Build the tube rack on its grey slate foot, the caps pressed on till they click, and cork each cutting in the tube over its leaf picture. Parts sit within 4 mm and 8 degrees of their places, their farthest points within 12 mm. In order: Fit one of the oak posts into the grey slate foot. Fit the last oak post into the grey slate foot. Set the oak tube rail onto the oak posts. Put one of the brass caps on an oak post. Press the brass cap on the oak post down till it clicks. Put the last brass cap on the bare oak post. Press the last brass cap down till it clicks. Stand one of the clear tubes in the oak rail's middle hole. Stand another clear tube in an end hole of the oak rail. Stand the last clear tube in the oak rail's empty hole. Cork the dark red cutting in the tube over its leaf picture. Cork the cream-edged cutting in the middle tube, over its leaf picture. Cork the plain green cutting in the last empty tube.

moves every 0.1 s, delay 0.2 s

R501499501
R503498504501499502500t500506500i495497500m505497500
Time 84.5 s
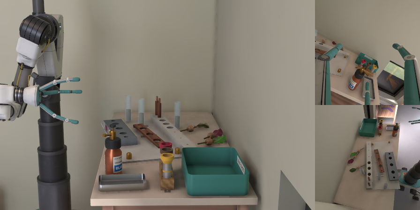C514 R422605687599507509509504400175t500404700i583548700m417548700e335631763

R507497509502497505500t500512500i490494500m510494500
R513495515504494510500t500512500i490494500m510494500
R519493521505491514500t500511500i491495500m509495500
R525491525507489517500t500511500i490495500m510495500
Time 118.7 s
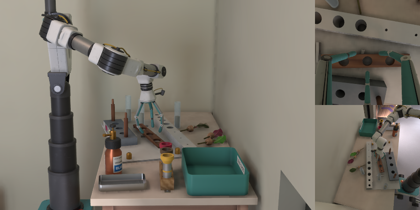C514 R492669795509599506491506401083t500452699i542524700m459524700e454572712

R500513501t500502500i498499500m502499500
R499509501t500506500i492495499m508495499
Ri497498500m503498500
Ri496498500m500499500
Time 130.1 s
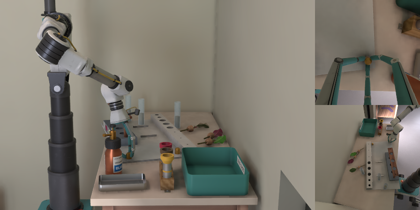C514 R468675721524596487471494404018t500486699i514509699m486509699e402555676

R504462527495500505500
R505457539494500506500
R504456547494500506500
R502456550496500504500
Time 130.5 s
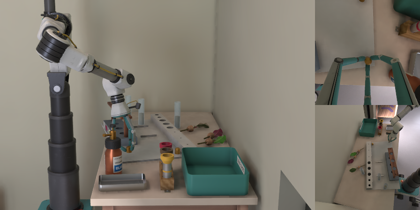C514 R469667724522596484471491405018t500486699i514508699m486509699e404553676

R500458552498499502500
R498459552500498500500
R496459552502498499500e532493513
R492460551504497499500
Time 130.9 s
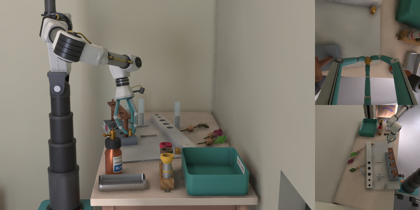C514 R470652740517596479472484405018t500486699i514508699m486509699e419554681

R488463550505496498500
R484470546505495498500
R482478540505495498500
R484490528505496499500
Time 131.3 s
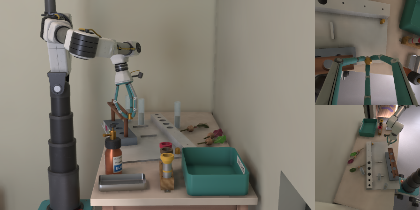C514 R468639758519597483475488404018t500486699i514508699m486509699e431552687

R488500518504496499500
R492504508
R496503503501499500500
hold
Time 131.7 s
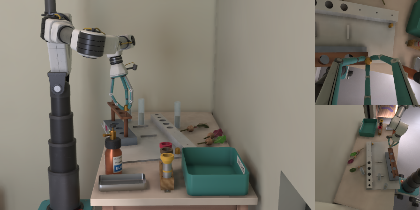C514 R462634769521597490481494402018t500486699i514508699m486509699e436552690

hold
hold
hold
hold
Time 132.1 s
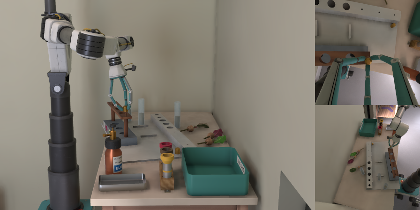C514 R462635770521597491482495402018t500486699i514508699m486509699e435553690

hold
R499499501
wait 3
R499500502500500502500i484492494
R500500503500500503500
R500500503501500504500
R500501503
R500503502500500502500
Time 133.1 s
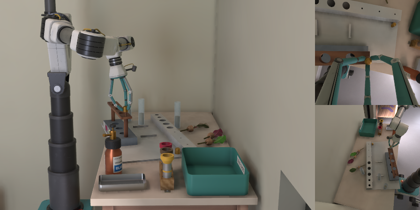C514 R462636770520598491482495402018t500486699i514509699m486508699e436553690

R499504502
R499505501i485490494m517490493
R499505501
R498506501
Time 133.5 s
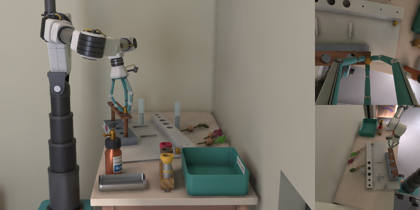C514 R462637770517598491482495402018t500486699i514509699m486508699e436553690

R499504501
hold
hold
hold
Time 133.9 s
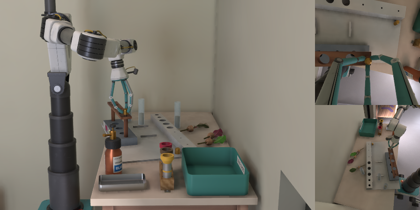C514 R462639770517598491482494402018t500486699i514508699m486509699e436554690

Rt500509497i488493495m513492495
R499498502t500503499i495497498m505497498
R499497502t500499500i501500500m499500500
Rt500499500i501501500m499501500
R499494500502500503500t500499500i501501500m499501500
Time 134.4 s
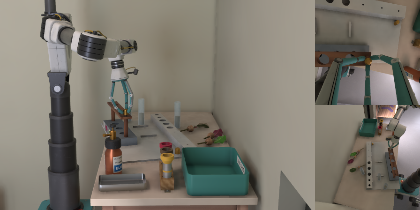C514 R462639770517598491482494402020t500485699i515509699m486509699e436555690

R500491499504500507500t500498500i502501500m498501500
R502488498506500510500t500496500i503502500m497502500
R503487498506500511500t500502500i498499500m502498500
R502488499505500510500t500504500i496498500m504497500
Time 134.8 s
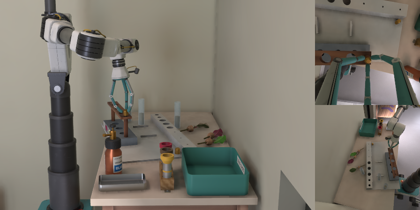C514 R462637770512599494482496402025t500483699i517510699m483510699e435554690

R501490500504500507500
R500494501503500504500t500504500i496498500m504497500
Rt500504500i496498500m504498500
Rt500504500i496497500m504498500
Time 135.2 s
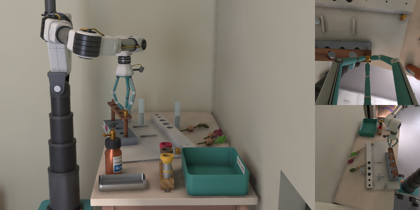C514 R462634770501600500482500402018t500486699i514508699m487508699e432552688

Rt500504500i496497500m504498500
Rt500504500i496497500m504498500
Rt500504500i496498500m504498500
Rt500504500i496498500m504498500
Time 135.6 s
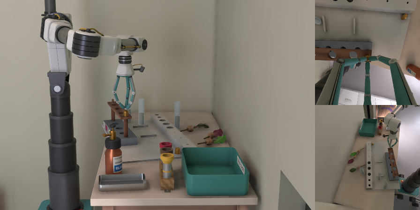C514 R462634770500600501482501402006t500492699i509505699m492505699e431552687

Rt500504500i496498500m504497500
R499502501t500501500i499499500m500499500
R499505501t500505498i494496497m506496497
R498508501i493496497m507496497
R498508501
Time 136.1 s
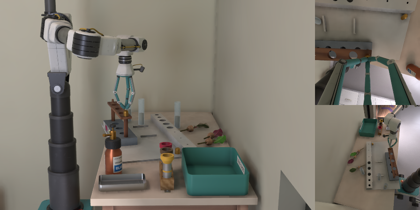C514 R462634770500600501482501402000t500495700i506504700m494504700e431552687

R499508501
R499511501t500507497i491495496m509494496
R499513501t500514494i483490492m517490492
R499515500t500519492i477487489m523486489
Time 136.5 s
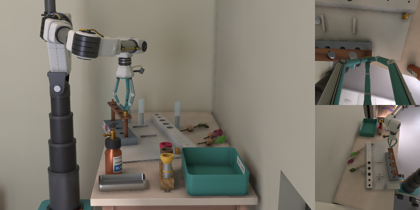C514 R462636770500600501482501402000t500495699i505503699m495503699e431553687

R499514500t500518493
hold
hold
R499503499t500514495i481488492m518488492
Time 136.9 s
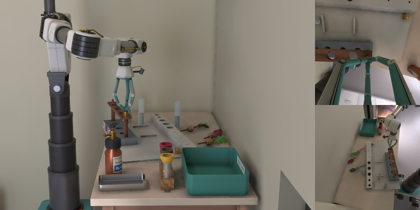C514 R462636770501600501482501402000t500497698i504503698m496503698e432553687

R501493498499500500500t500501498i494496497m505496497e496493496
R510487492498501495500t500486501i510505501m490505501
R522486486497502489500t500482501i515508501m485508501
R532497479497504485500t500485502m486508502
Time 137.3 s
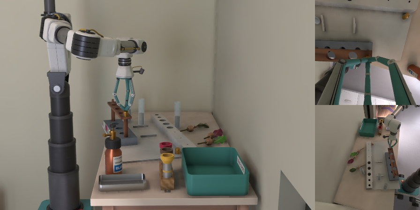C514 R462636770500600501482501402000t500496698i505503698m496503698e431553687

R541512475497504484500
R546523473497504485500
R549528472497504486500
R549529472498503489500
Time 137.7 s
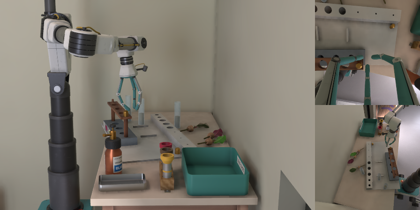C514 R473635763515599498479501402031t500478699i519511699m481511699e428551685

R549529472499503491500
R550528472499502493500e501506501
R551528472499502494500e506507504
R551528473e511508507
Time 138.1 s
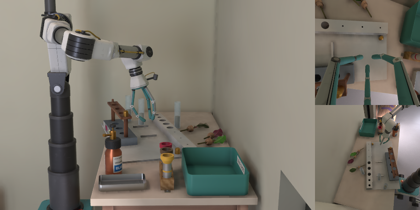C514 R491645753528596495475502403032t500478700i519511699m481511700e426554684

R549528473499502497500e513509508
R544525477
R537523481
R525519488
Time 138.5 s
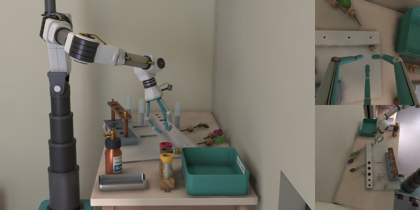C514 R510655744532595493473502404032t500478700i519511699m481511700e430557687

R514516493
R506509497
hold
hold
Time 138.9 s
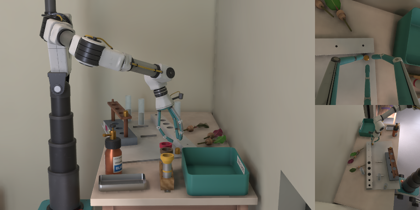C514 R520663738532594493472502404032t500478700i519511699m481511700e434560690

hold
R498499502
hold
R499501501501500500500
R499505500504499499500
R499510499507498498500
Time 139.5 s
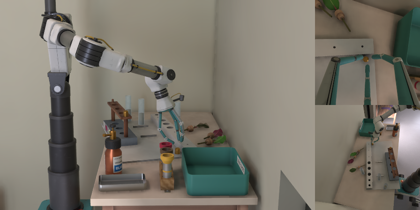C514 R521664738533594493472502404032t500478700i519511699m481511700e435560690

R498515498511498497500
R498516498511498497500
R498518498510498498500
R499517499507499498500t500505500i496498500m504498500
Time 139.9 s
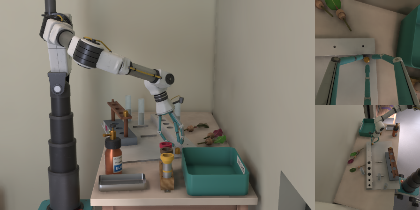C514 R521667738534594500474509404032t500478700i519511699m481511700e432562689

R499515500
R499511501t500505500m504497500
R499505502t500505500i496498500m504497500
Rt500501500m499500500
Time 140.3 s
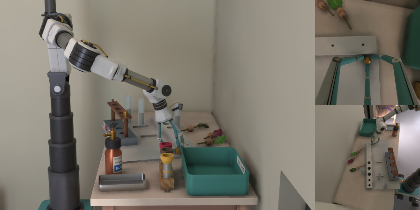C514 R521674738536593509476519405025t500482700i517509699m484510700e429564688

Rt500501500i499500500m501499500
Rt500506498i494497498m507496498
Rt500511496i488494495m513492495
Rt500514495i485491494m516490494
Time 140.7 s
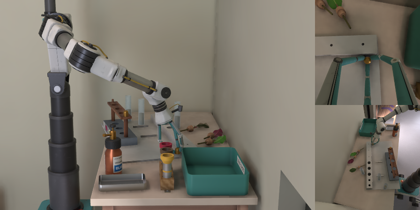C514 R521675738537593510476520405022t500483700i515509699m485509699e429565688

hold
R498495501t500512496
R498486502
R494476510500499501500
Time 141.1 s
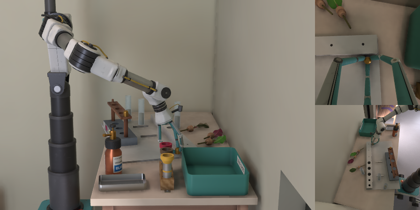C514 R521675738536593510476519405019t500485699i514508699m486508699e429565688

R486469525499497501500t500507498i490495497m510493497
R477469539499496502500
R470471548498495502500m511493496e503491500
R467474552498494503500i491494497e506490501
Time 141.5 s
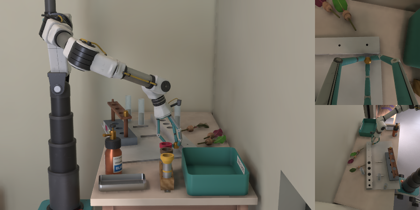C514 R519668742535593510477519404020t500485699i514509699m486509699e428563687

R466476554499493502500
R465478554499492502500
R464479554500492502500
R463479553500491502500
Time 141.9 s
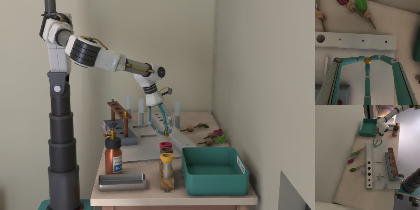C514 R507659760533594511484517403020t500485699i514509699m486509699e430560687

R462480553500490502500
R461480553500490502500
R461480553500490502500
R461481552500490501500e522500516
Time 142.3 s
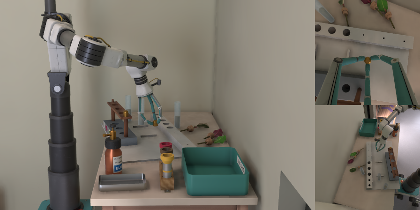C514 R494652778530595514494516401020t500485699i514509699m486509699e435560690

R461481552500490501500e525500519
R460482551500490501500e527500522
R459481551501490501500e528501527
R458482550501491501500
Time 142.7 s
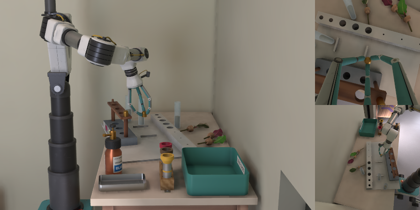C514 R481646795527595517506516401020t500485699i514509699m486509699e443560697

R457482550500491500500
R457483550500492500500
R456483550500493500500
R456484549500494500500
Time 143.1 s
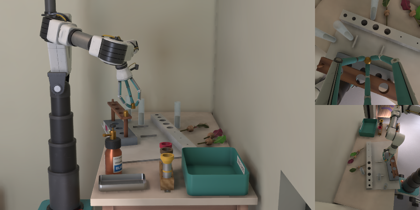C514 R466640812524595520516517403020t500485699i514509699m486509699e455561708

R454485548500495500500
R457488545500496500500i490494496e529505562
R460492539500497500500e522506560
R468497531500498499500
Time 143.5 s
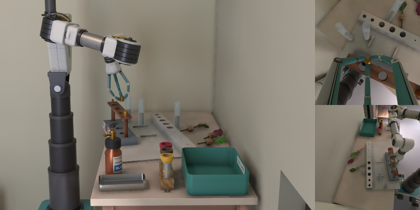C514 R451635829523595522523517404020t500485699i514509699m486509699e467564729

R477503521
R486505512
hold
R497501502
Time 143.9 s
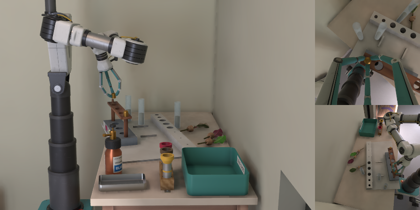C514 R440634839523595522525516405020t500485699i514508699m486509699e473567749

hold
hold
R499499502499500500500
R499499502498500501500
R499499502497500502500
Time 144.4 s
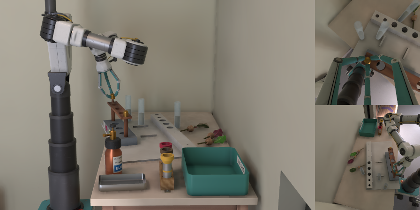C514 R439635839523595523525517405020t500485699i514508699m486509699e473568751

R500500502497500502500
R500501502
R499503502
R499505501499500500500
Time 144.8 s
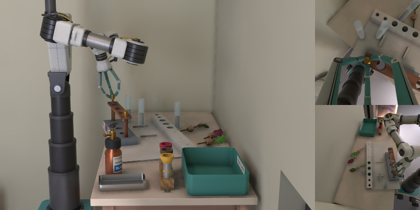C514 R439635839521596520525514404020t500485699i514508699m486509699e474568752

R499506501t500507498m512493495
R499506501
R498506501
R498504501
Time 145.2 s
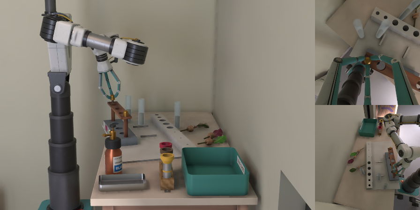C514 R439637839521596519525513404020t500485699i514508699m486509699e474569753

R499502501
hold
hold
hold
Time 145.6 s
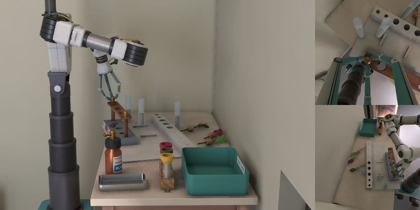C514 R439639839521596519525513404020t500485699i514508699m486508699e473570753

Rt500505499i492496497m509495497
R499498501t500502499i497499499m503498499
R499497501t500499500i501500500m499500500
Rt500499500i501501500m499501500
R499496502498500503500t500498500i502501500m499501500
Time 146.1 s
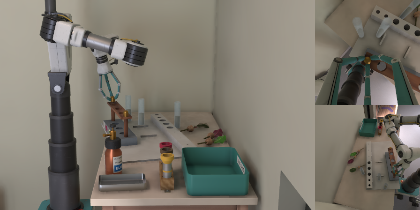C514 R439639839521596519525513404020t500484699i515508699m486509699e473570752

R500495502495500505500t500498500i502501500m498501500
R502492503492500509500t500497500i502501500
R502491504490500511500t500497500m498501500
R502490505489500512500m498501500
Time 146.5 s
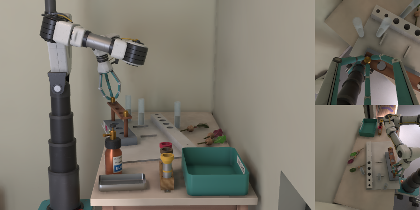C514 R439638839518597517525512404025t500482699i517510699m484510699e474569753

R501491504490500511500t500503500i498499500m502498500
R501493503492500509500t500504500i497498500m504497500
R501495502495500506500t500504500
R500496502497500503500t500504500i497498500m504498500
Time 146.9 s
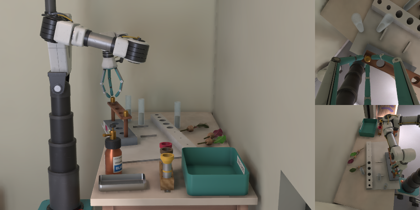C514 R439635840506600505524503403028t500480699i518510699m482511699e475567758

Rt500504500i497498500m504498500
Rt500504500i497498500m504498500
Rt500504500i497498500m504498500
Rt500504500i497498500m504498500
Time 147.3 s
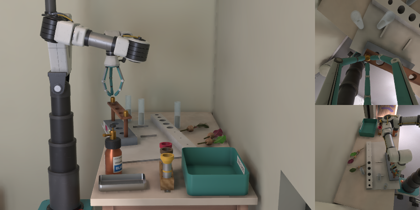C514 R439634840500600500524500403017t500486699i514508699m488507699e475566759

Rt500504500i497498500m504498500
Rt500504500i497498500m504498500
R499500501t500504500i497498500m504497500
R499503501t500504500i497499500m504497500
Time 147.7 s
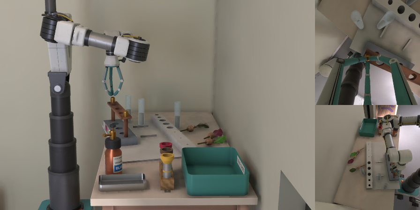C514 R439634840500600500524500403007t500491699i510505699m493505699e475566760

R499506501t500504500i497499500
R499508501t500504500i496498501
R499508501i496498500
R500509501t500502499i499499499m501499499
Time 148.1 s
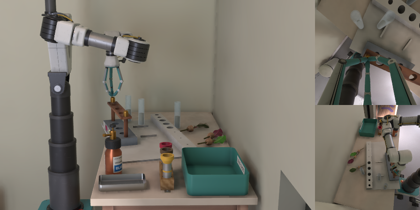C514 R439635840500600500524500403000t500494700i507504699m495503700e475567759

R500512501t500508496i491495496m509494496
R500514500t500509496m510494496
R500516500
R499515500
